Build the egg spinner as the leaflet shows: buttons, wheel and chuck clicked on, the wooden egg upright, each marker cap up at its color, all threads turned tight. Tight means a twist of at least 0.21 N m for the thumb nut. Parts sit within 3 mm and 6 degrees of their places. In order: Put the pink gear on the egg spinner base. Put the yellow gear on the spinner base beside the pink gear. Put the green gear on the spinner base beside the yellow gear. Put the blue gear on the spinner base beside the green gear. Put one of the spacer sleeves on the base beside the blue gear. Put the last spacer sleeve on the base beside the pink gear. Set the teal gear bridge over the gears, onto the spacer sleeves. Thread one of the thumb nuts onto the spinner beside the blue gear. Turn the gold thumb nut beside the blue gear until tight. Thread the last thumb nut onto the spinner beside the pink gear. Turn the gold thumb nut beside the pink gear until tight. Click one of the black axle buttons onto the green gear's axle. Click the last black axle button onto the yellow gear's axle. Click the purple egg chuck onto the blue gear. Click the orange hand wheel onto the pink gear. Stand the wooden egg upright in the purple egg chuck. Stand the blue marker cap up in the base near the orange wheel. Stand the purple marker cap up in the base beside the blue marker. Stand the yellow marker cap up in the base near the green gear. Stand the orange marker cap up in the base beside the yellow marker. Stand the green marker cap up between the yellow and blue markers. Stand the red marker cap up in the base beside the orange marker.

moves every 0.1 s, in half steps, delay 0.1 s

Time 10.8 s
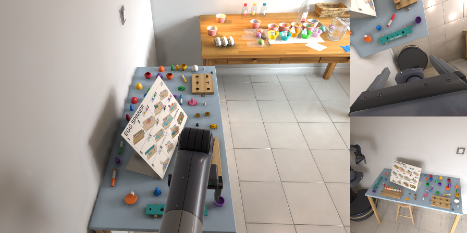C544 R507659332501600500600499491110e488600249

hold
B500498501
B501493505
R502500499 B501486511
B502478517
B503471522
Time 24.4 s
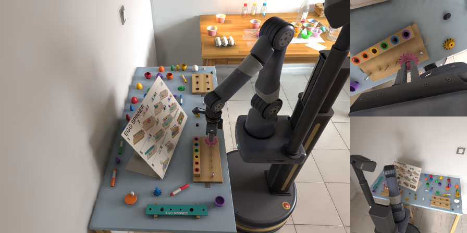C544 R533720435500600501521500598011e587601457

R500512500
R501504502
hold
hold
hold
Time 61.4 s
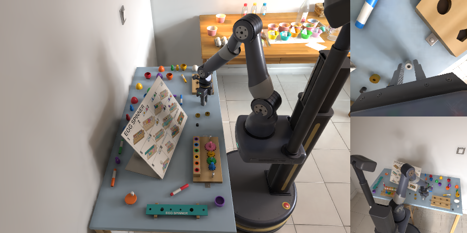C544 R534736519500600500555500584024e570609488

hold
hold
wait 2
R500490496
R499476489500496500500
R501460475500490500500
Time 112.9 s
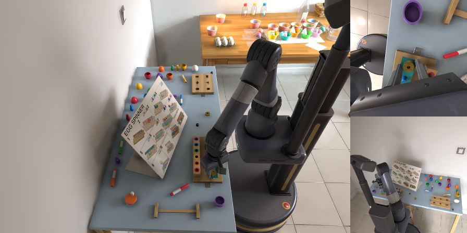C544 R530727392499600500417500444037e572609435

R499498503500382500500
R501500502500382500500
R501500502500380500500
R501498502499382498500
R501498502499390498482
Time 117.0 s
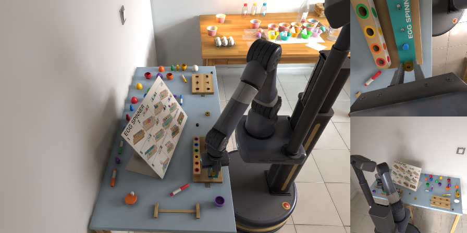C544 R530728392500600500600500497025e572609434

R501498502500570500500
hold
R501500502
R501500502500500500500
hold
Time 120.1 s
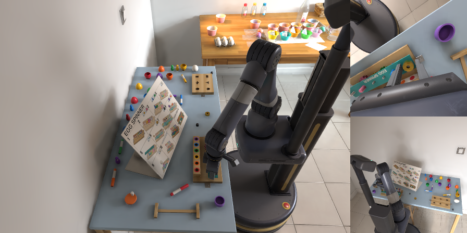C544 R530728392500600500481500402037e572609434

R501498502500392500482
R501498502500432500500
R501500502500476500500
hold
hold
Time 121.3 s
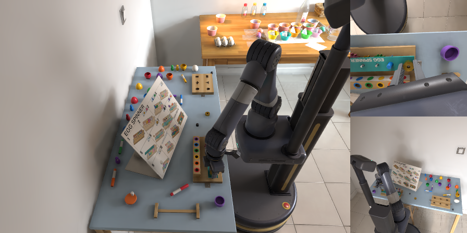C544 R530728392500600500508500400026e572609434

R501500502500618500500
R501500502500618500500
R500500500500618500500
R500500500500618500500
R500500500500620500500
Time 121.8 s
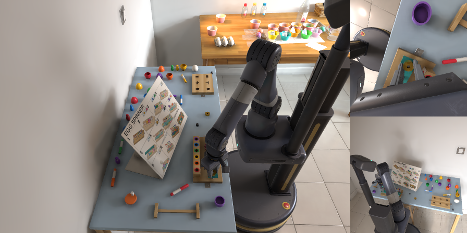C544 R530728392500600500414500449026e572609435

R500500500500618500500
R500500500500618500500
R500500500500618500500
R500500500500618500500
R499500498500618500500
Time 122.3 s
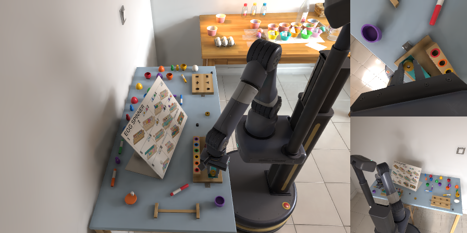C544 R530728392500600500416500555026e572609434

R498500501500618500500
R501500502500620500500
R501500502500620500504
R501500502500618500500
R500500500500618500500
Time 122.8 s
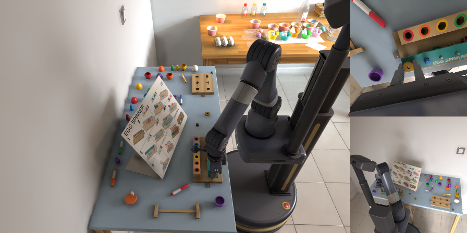C544 R530728392500600500514500599025e572609434

R500500500500618500500
R500500500500618500500
R500500500500618500500
R500500500500618500500
R500500500500618500500
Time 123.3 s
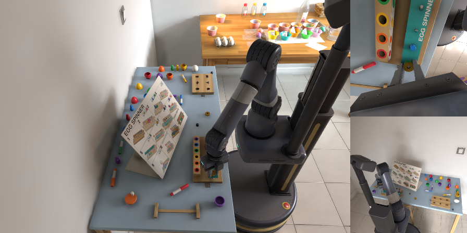C544 R530728392500600500595500530025e572609434

R500500500500618500500
R500500500500612500512
R500500500500568500500
R500500500500522500500
hold
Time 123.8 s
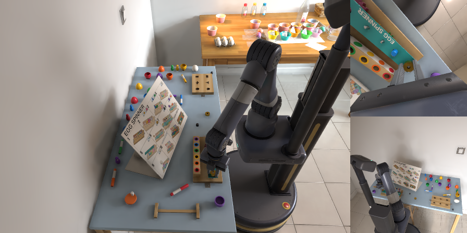C544 R530728392500600500585500447025e572609434

hold
hold
R501498502500500500500
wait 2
R499498503500454500500
R499498503500408500500
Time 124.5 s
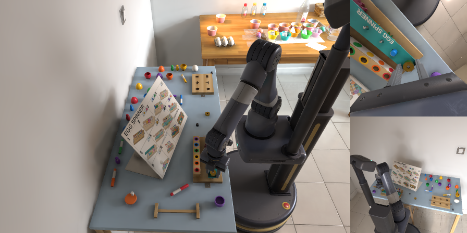C544 R530728392500600500585500447037e572609434

R501500502500392500500
R501500502500390500500
R501500502500390500500
R501498502500390500500
R501498502500390500500
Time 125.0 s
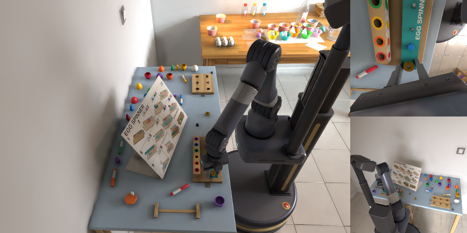C544 R530728392500600500592500540037e572609434

R501498502500390500500
R501500502499390498500
R501500502499392498500
R501498502500392500500
R501498502500390500500
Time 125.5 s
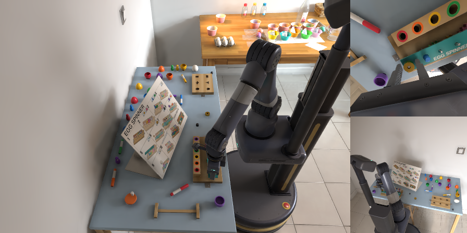C544 R530728392500600500512500599037e572609434

R501500502500390500500
R501500502500390500500
R501498502500390500500
R501498502499390498500
R501498502499392498500
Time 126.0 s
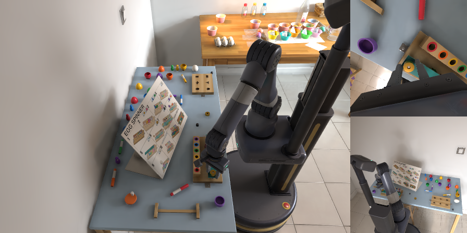C544 R530728392499600500420499560037e572609434

R501500502498390501500
R501500502498390501500
R501498502500390500500
R499498503500390500500
R501498502500398500482
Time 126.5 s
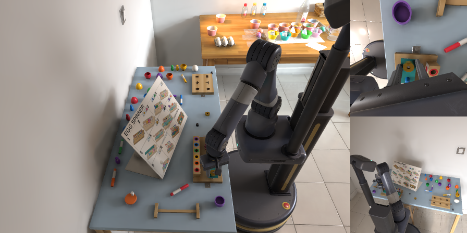C544 R530728392500600500408500462037e572609434

R501500502500436500500
hold
hold
hold
hold
R498498501498542501492
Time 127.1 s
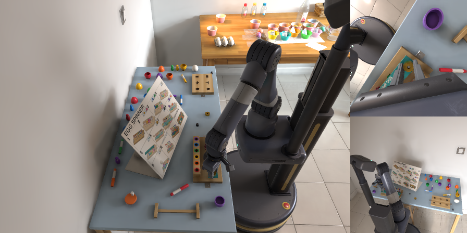C544 R530728392500600500437500422026e572609434

R498498501498584501500
R499498503500598500500
R499498503501600502500
R499498503501600502500
R499498503500598500500
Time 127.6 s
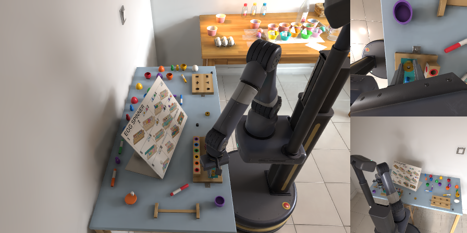C544 R530728392500600500402500479026e572609434

R501498502500598500500
R501498502500598500500
R501498502500598500500
R501500502500598500500
R501500502500598500500
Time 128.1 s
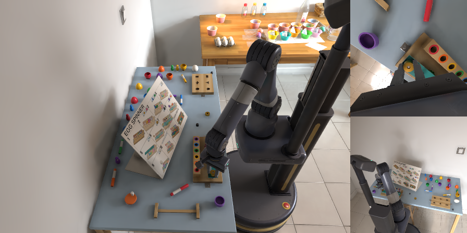C544 R530728392500600500425500567025e572609434

R501500502500598500500
R501500502500600500500
R501500502500598500500
R501500502500598500500
R501500502502598499500
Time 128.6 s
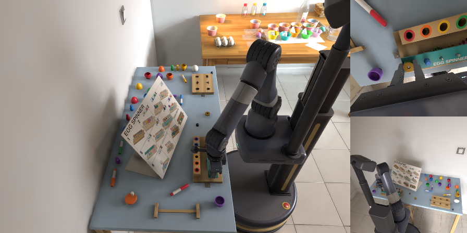C544 R530728392500600500509500600025e572609434

R500500500502600499500
R500500500500590500504
R500500500500558500500
hold
hold
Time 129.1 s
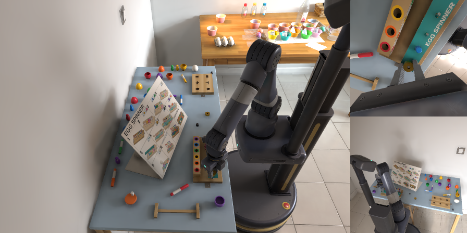C544 R530728392500600500578500563025e572609434

hold
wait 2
R500498500500534500500
R500498500500560500500
R500498500500544500500
R500498500500518500500
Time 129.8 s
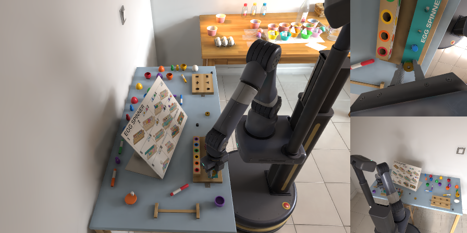C544 R530728392500600500590500544026e572609434

hold
hold
R499500503498502501512
hold
R501498502500502500500
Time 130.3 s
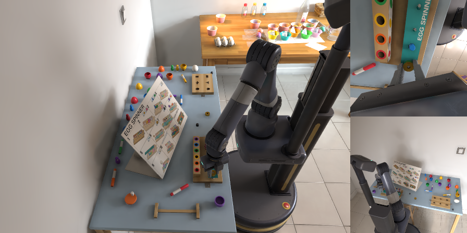C544 R530728392500600500593500538028e572609434

R501498502
hold
R501492506500498500500
R501484517500494500500
R502474537500486500500
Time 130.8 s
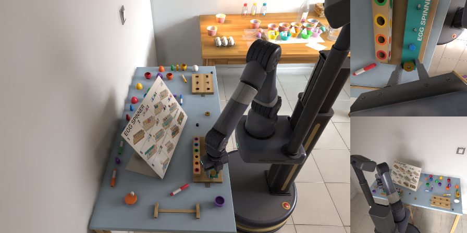C544 R530728392500600500593500538038e572609435

R504466556500478500500
R505466582500470500500
R506470601500462500504
R506478612500456500500
R508488616500454500500
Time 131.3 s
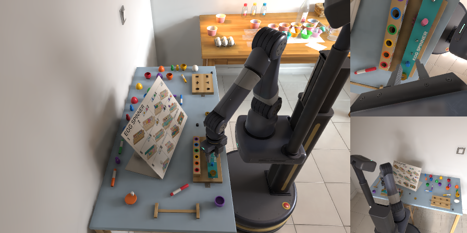C544 R531720410500600500581500558041e580603448

R507494618500454500500
R506498621501454502500
R506500621503456501500
R506500621502456499500
R506500621502454499500
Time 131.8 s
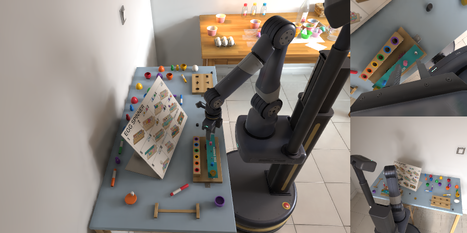C544 R533718442499600499550501587042e591600460

R506500621503454501500
R506502621503454501500
R505506619502454499500
R506512616502456499500
R505518608503458501500
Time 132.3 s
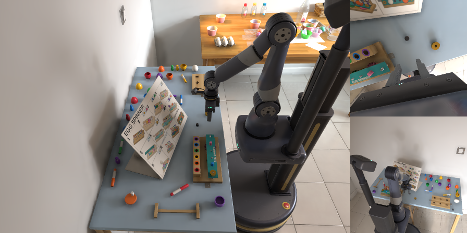C544 R535719474500600499509501600042e593600464

R504522589503466501500
R503522567503474501500
R502520541502484499500
R501514522502492499500
R500508509
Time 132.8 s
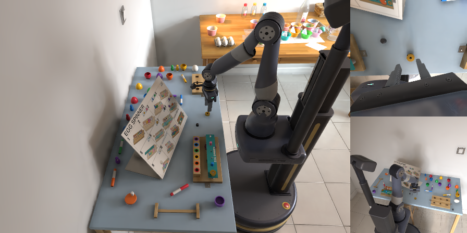C544 R536724495500600499481501598042e585601471

hold
hold
hold
R500504500500494500500
R500510500500484500500
